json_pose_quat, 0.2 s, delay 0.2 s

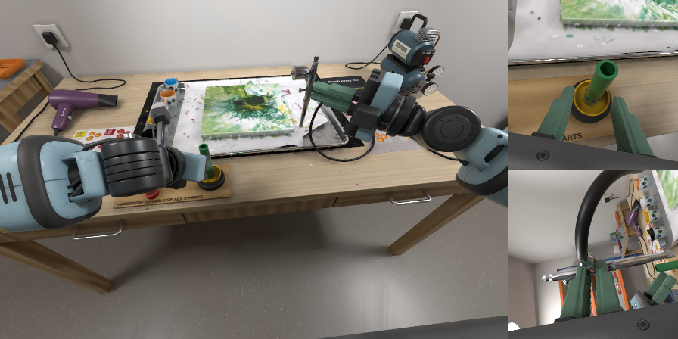R 580 -170 1026, 60 80 2, 0 2 -100, 8. L 561 90 874, 68 -22 -70, -30 -95 0, 42. Base. Head -6 49. Camera 212 -8 1241, 65 -6 -76, -10 -100 0
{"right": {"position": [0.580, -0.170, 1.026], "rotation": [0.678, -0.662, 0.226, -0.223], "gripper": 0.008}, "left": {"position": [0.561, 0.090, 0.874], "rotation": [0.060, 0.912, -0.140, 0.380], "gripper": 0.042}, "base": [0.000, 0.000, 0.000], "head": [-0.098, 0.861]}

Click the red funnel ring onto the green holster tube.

{"right": {"position": [0.580, -0.169, 1.026], "rotation": [0.678, -0.662, 0.226, -0.224], "gripper": 0.000}, "left": {"position": [0.532, 0.171, 0.844], "rotation": [0.030, 0.923, -0.066, 0.378], "gripper": 0.046}, "head": [-0.099, 0.860]}
